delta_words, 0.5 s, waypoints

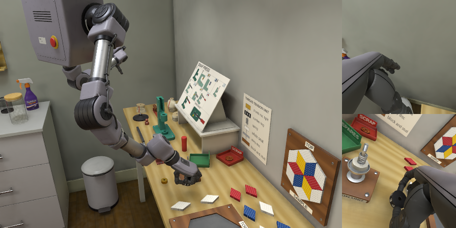R 37 736 976, 0 100 0, 100 0 2, 18, tips 15 23 108, 23 68 110, 5 44 68, -11 40 60, -27 38 55. L -385 479 1853, 20 92 33, 78 5 -62, 96, tips 15 12 123, 26 -105 124, 5 -106 125, -16 -106 122, -40 -102 103. Camera 779, -2 40 92, 100 4 0

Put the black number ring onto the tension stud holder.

R right 7 up 76 away 79 ccw 13 close 15t501507498i499493498m500500495r500501497l500501497 L up 1
